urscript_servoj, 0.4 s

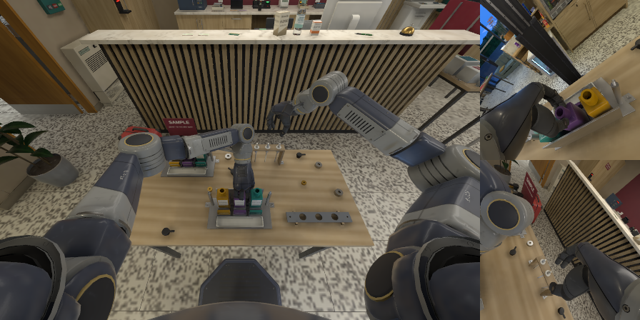R joints 43 83 -77 86 78 -66 6, 580 -142 311, 0 0 -100, 81 58 0, 39, tips 15 20 125, 24 73 126, 6 73 126, -10 40 66, -21 39 60. L joints 3 74 -96 56 112 -98 -126, 405 2 141, -2 -2 -100, 100 2 -2, 19, tips 16 -29 124, 24 -62 125, 7 -62 125, -10 -43 56, -22 -41 51. Torso joints 651. Base. Head 0 52. Camera 110 -1 726, 61 0 -79, 0 -100 0
servoj([0.7472, 1.4536, -1.3398, 1.4923, 1.3693, -1.1433, 0.1046]) # right
rq_move(153) # right
set_thumb([0.015, 0.020, 0.125]) # right
set_index([0.024, 0.073, 0.126]) # right
set_middle([0.006, 0.073, 0.126]) # right
set_ring([-0.010, 0.040, 0.066]) # right
set_little([-0.021, 0.039, 0.060]) # right
servoj([0.0548, 1.2976, -1.6716, 0.9810, 1.9519, -1.7107, -2.2001]) # left
rq_move(206) # left
set_thumb([0.016, -0.029, 0.124]) # left
set_index([0.024, -0.062, 0.125]) # left
set_middle([0.007, -0.062, 0.125]) # left
set_ring([-0.010, -0.043, 0.056]) # left
set_little([-0.022, -0.041, 0.051]) # left
set_torso([0.651])
set_base([0.000, 0.000, 0.0000])
set_head([0.0012, 0.9071])

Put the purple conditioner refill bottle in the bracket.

servoj([0.0567, 1.2998, -1.6699, 0.9836, 1.9530, -1.7131, -2.1978]) # left
rq_move(203) # left
set_thumb([0.016, -0.028, 0.124]) # left
set_index([0.024, -0.064, 0.125]) # left
set_middle([0.007, -0.064, 0.125]) # left
set_ring([-0.010, -0.044, 0.055]) # left
set_little([-0.021, -0.041, 0.051]) # left
set_base([0.000, 0.000, 0.0003])
